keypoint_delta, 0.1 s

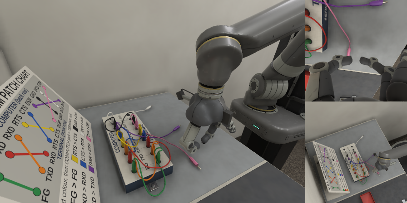R 151 331 355, 4 100 5, 80 -6 60, 19, tips 0 -22 158, 30 125 157, 0 19 160, -30 125 157. Base. Camera 1213, 1 46 89, 100 -1 0

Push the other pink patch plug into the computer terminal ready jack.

R498490493498500495500499507t500498500i500499500m500502500r500500500 B500500500
